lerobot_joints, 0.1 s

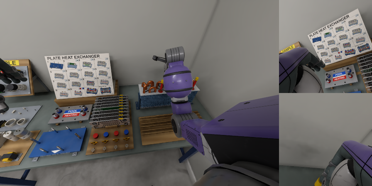R joints 42 17 16 106 -12 -94 27, 508 -438 267, 19 -8 -98, 62 -76 19, 0, tips 21 44 80, 17 47 124, 6 44 74, -10 40 66. L joints 125 58 -82 127 -99 91 -111, 407 168 445, 0 0 -100, -100 0 0, 96, tips 15 12 123, 21 -106 124, 4 -106 125, -13 -107 122. Torso joints 518. Base. Head -27 44. Camera 100 -36 610, 64 -33 -69, -46 -89 0
{"right_j1.pos": 41.7, "right_j2.pos": 17.3, "right_j3.pos": 16.1, "right_j4.pos": 106.0, "right_j5.pos": -11.7, "right_j6.pos": -94.2, "right_j7.pos": 26.7, "right_grip.pos": 0, "right_thumb_x.pos": 21.1, "right_thumb_y.pos": 43.9, "right_thumb_z.pos": 80.3, "right_index_x.pos": 17.3, "right_index_y.pos": 47.3, "right_index_z.pos": 124.4, "right_middle_x.pos": 6.1, "right_middle_y.pos": 43.5, "right_middle_z.pos": 74.3, "right_ring_x.pos": -9.9, "right_ring_y.pos": 40.1, "right_ring_z.pos": 66.3, "left_j1.pos": 124.9, "left_j2.pos": 57.6, "left_j3.pos": -82.3, "left_j4.pos": 127.0, "left_j5.pos": -99.0, "left_j6.pos": 90.9, "left_j7.pos": -111.2, "left_grip.pos": 100, "left_thumb_x.pos": 15.1, "left_thumb_y.pos": 12.0, "left_thumb_z.pos": 123.1, "left_index_x.pos": 21.1, "left_index_y.pos": -105.7, "left_index_z.pos": 124.2, "left_middle_x.pos": 4.0, "left_middle_y.pos": -106.2, "left_middle_z.pos": 125.3, "left_ring_x.pos": -12.5, "left_ring_y.pos": -106.9, "left_ring_z.pos": 121.6, "t1.pos": 517.7, "forward.pos": 0.0, "left.pos": 0.0, "turn_left.pos": 0.0, "pan.pos": -27.1, "tilt.pos": 44.1}

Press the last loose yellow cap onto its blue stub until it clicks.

{"right_j1.pos": 40.9, "right_j2.pos": 17.0, "right_j3.pos": 16.3, "right_j4.pos": 104.9, "right_j5.pos": -11.6, "right_j6.pos": -93.2, "right_j7.pos": 26.9, "right_grip.pos": 0, "right_thumb_x.pos": 21.2, "right_thumb_y.pos": 44.4, "right_thumb_z.pos": 81.0, "right_index_x.pos": 17.0, "right_index_y.pos": 48.0, "right_index_z.pos": 124.8, "right_middle_x.pos": 6.1, "right_middle_y.pos": 43.5, "right_middle_z.pos": 74.2, "right_ring_x.pos": -9.9, "right_ring_y.pos": 40.3, "right_ring_z.pos": 66.9, "left_j1.pos": 125.1, "left_j2.pos": 57.2, "left_j3.pos": -82.2, "left_j4.pos": 126.7, "left_j5.pos": -99.0, "left_j6.pos": 91.0, "left_j7.pos": -111.1, "left_grip.pos": 100, "left_thumb_x.pos": 15.1, "left_thumb_y.pos": 12.0, "left_thumb_z.pos": 123.1, "left_index_x.pos": 21.1, "left_index_y.pos": -105.7, "left_index_z.pos": 124.2, "left_middle_x.pos": 4.0, "left_middle_y.pos": -106.2, "left_middle_z.pos": 125.3, "left_ring_x.pos": -12.5, "left_ring_y.pos": -106.9, "left_ring_z.pos": 121.6, "t1.pos": 516.7, "forward.pos": 0.1, "left.pos": 0.0, "turn_left.pos": 0.0, "pan.pos": -27.1, "tilt.pos": 44.1}
